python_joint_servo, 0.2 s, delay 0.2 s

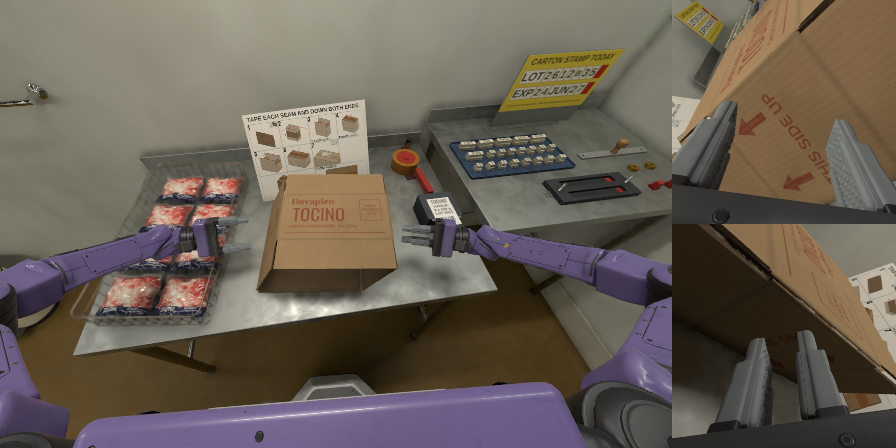R joints 76 66 61 87 35 -61 4, 509 -231 133, 31 93 -18, 57 -4 82, 22. L joints 79 56 58 74 38 -73 11, 537 220 140, 19 -97 -18, -55 5 -83, 68. Torso joints 827. Base. Head -4 54. Camera 123 -5 733, 59 -4 -81, -7 -100 0
right.servo_j([1.328, 1.148, 1.068, 1.515, 0.613, -1.058, 0.073])
right.gripper.move(0.022)
left.servo_j([1.387, 0.977, 1.011, 1.299, 0.656, -1.265, 0.198])
left.gripper.move(0.068)
torso.move(0.827)
base.move(0.000, 0.000, 0.000)
head.move(-0.069, 0.944)

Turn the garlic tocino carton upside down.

right.servo_j([1.325, 1.140, 1.069, 1.518, 0.615, -1.046, 0.064])
right.gripper.move(0.014)
left.servo_j([1.388, 0.964, 1.011, 1.334, 0.656, -1.209, 0.181])
